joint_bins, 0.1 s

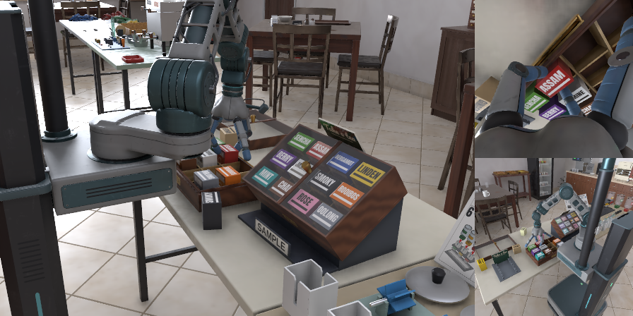R joints 53 -102 40 99 -5 43 -127, 404 186 83, -8 1 -100, -100 0 8, 39, tips 0 -28 158, 126 0 136, 0 29 158, -126 0 136. Torso joints 585. Base. Camera -165 -1065 594, 40 84 -37, 90 -43 1

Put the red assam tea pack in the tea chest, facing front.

128 128 128 128 128 128 128 38 128 122 129 128 128 128 128 133 129 128 128 128 128 128 128 128
